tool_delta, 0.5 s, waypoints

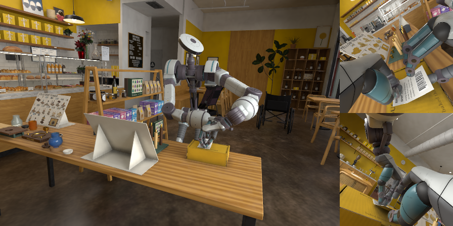R 261 406 1228, -47 61 -64, -36 -79 -49, 32, tips 22 28 153, 29 81 154, 6 81 155. L 235 430 1149, -15 98 9, 97 17 -17, 0, tips 21 -53 152, 30 -65 156, 6 -62 153. Base. Camera 530, 1 21 98, 100 -4 0

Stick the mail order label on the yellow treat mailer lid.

R499497496500500500495t499505500i500500500m500501500 L499502510500500500500t501498499i500507497m500500500 B500500500
